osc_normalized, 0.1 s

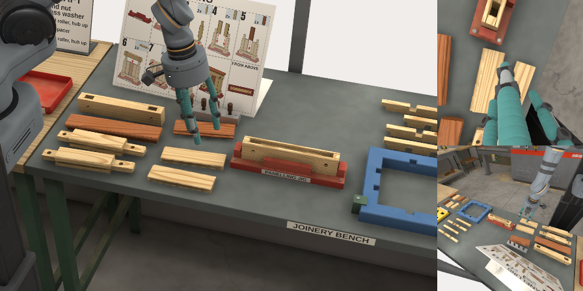R 365 -357 925, -5 -23 -97, -44 -87 23, 61. Base. Camera -831 -689 1914, 75 18 -64, 25 -97 3

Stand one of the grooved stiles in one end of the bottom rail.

[-0.019, 0.078, -0.004, 0.068, -0.012, -0.106, 0.04, 0.000, 0.000, 0.000]
